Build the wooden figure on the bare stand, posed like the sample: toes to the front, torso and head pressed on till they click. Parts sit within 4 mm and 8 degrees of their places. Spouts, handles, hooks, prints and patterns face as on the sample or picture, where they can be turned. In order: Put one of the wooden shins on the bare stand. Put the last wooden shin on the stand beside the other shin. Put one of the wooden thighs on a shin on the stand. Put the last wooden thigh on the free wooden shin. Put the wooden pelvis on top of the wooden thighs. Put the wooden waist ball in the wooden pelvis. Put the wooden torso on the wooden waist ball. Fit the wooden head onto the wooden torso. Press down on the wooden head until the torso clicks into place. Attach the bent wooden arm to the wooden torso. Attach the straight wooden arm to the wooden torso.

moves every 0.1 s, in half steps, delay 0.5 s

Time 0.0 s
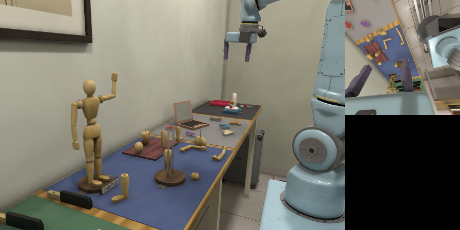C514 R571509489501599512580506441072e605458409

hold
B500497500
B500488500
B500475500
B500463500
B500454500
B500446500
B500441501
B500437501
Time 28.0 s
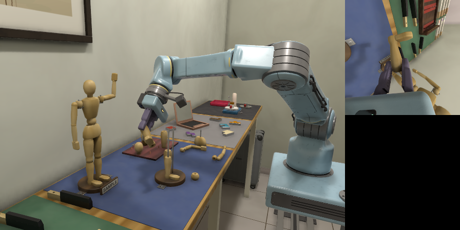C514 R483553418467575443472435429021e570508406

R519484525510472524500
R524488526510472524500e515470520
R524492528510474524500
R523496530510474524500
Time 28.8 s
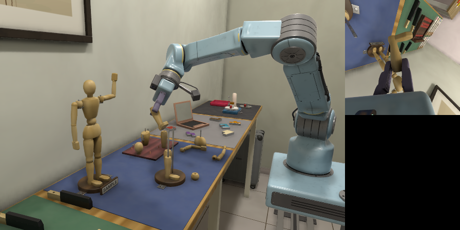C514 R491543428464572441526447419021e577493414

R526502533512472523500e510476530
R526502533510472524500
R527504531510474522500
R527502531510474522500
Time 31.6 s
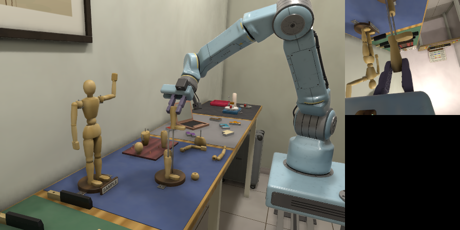C514 R507548444467568435588499453021e583477434

R500558500e466528488
R500560500e464532487
R500560500e464532489
R501560502
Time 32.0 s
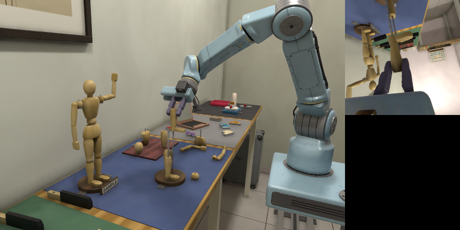C514 R507551444467568435588499453021e582478433

R500562500
R500560500
R500560500
R500556500e468536492
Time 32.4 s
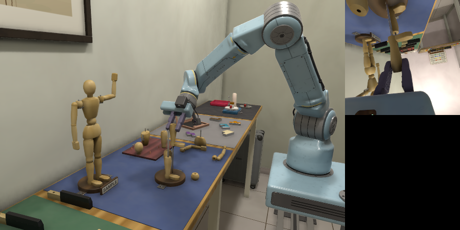C514 R506563444467568435588499453021e575483431

R500548500e471534491
R500536500e479526495
R501522502499500498500
R500510500
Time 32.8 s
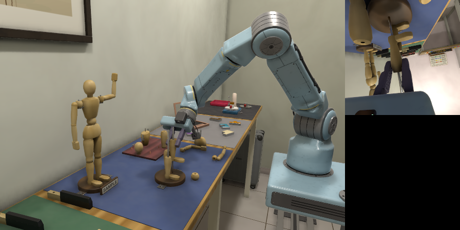C514 R507577444467568435589498453021e568490430

R500502500
hold
hold
R500502500500500500510
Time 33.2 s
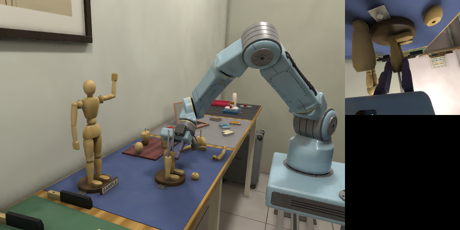C514 R507586444467568435589498453021e562497429

hold
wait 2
R500500500
R502500499
R506492506
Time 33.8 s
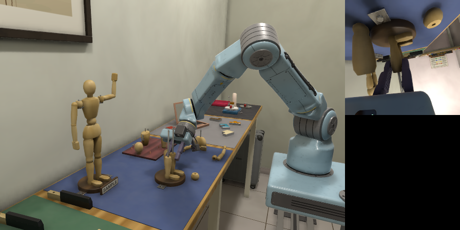C514 R507587444467568434589498454025e561497429

R513478519
R517468532503498501500
R516470539509496501500
R511478538516492503500e514482510
R503492535523486505500e510490503
R498502532529484505514e511486509
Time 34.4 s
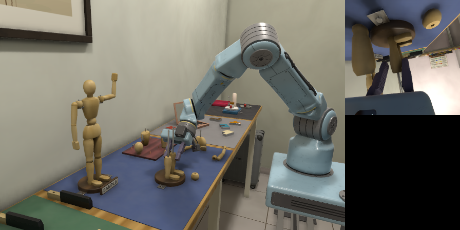C514 R507586444467568435589498454031e562497430

R497504535532482506500e515476520
R499504534532482508500e517472526
R497504535532482508500e519472525
R497504533532482508500e519474523
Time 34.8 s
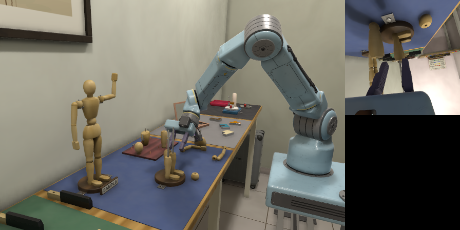C514 R511580452468572438590502456031e565491434

R497502535532482508500e519476523
R497502535532484508500e519476523
R497502535534484507500e517478524
R497502535534482507500e516480522
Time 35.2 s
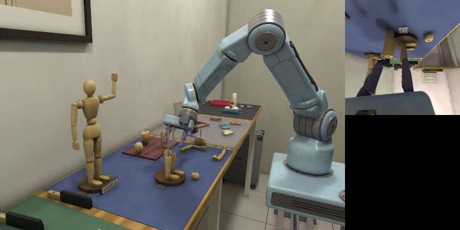C514 R510581459472583452594514470045e568487437

R497502535532482506500e514484523
R496502537532482506500e512486523
R495502535532482508500e511486520
R497500535532482508500e510488518
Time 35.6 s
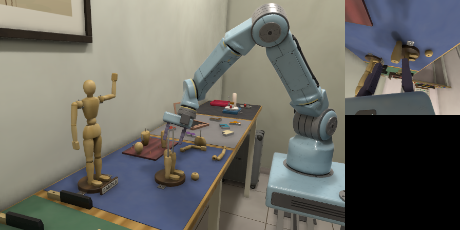C514 R510581467472591469596525488045e572482443

R497500535534482507500e510490516
R495502535534484507500e507492514
R495500534532484508500e504494511
R495500535532482508500e503498508
